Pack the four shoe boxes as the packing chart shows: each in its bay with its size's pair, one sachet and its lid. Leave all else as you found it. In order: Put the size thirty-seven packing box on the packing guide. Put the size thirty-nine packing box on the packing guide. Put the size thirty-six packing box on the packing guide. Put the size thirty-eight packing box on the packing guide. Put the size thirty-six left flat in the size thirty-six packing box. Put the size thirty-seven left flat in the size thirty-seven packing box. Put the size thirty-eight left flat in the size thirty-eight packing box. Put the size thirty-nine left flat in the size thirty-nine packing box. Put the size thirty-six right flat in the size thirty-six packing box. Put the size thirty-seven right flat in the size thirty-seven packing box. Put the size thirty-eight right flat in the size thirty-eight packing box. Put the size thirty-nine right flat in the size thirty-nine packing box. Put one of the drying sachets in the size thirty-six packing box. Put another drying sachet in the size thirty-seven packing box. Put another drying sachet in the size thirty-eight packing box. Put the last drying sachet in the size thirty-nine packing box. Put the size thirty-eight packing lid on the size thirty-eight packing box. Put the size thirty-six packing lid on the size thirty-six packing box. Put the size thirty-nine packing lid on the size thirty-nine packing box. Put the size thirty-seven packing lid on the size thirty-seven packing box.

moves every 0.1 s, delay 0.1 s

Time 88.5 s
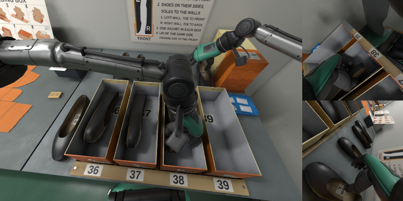C553 R557584365515594532401511512063t515508625i521585626m504586625r487586621l472589609e613536276 L520585281468595502407468518029t514476624i522432625m504431626r488432622l473437609e430523292 E495541

R502521499 L501497500t500501500i500499500m500499500r500499500l500499500
R501525499 L502493500t500501500i500498500m500498500r500498500l500498500
R497522500 L502488499t500501500i500497500m500497500r500497500l500497500
R491515501 L502484499t500502500i500497500m500497500r500497500l500496500
R486507501 L503480499t500507500i500491500m500492500r500491500l500488500
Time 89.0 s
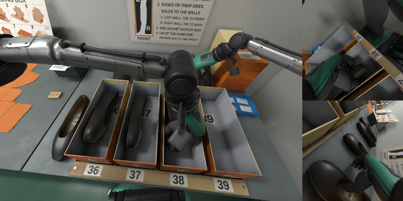C553 R557594365515594532401511512063t515508625i521585626m504586625r487586621l472589609e612539276 L521582281468595502407468518035t514479624i522430626m504429626r488430622l473435609e430522291 E495541

R483504500500500499500 L504476499t501513499i500485499m500488499r500488500l500484500
R480504501i501505500 L504468500t501512500m500487500r500488500l500482500e504485499
R481501502i501507500e493499509 L505461501i500492500r500491500l500489500e505481498
R487492501i502508500 L503462501t500502500m500497500e504482497
R495482501t500502500i502509500 L502468500l500498500
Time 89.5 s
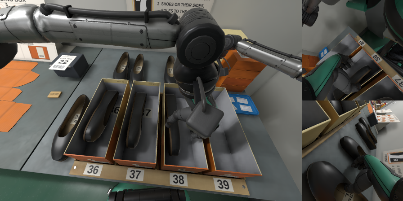C553 R548595366515593532401511512062t515506624i520581625m504586625r487586621l472589609e609540279 L523566280468595502407468518063t515492624i522414625m504414626r488416622l473414609e432514291 E495541

R504474503500501499500i500501500 L501482499i499501500l499498500
R512474506500501498500i499498500 L500494499
R521480513500501496500
R525488518499502495500
R522493517499502495500
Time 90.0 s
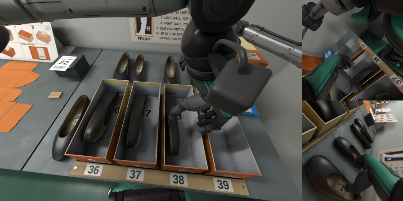C553 R552584369518593532402515513063t515508624i521587625m504586625r487586621l472589609e608536281 L523558280467595502407468518063t515492624i521414625m504414625r488414622l472412609e433511290 E495541

R516494513
R509496507500501498500
hold
hold
hold
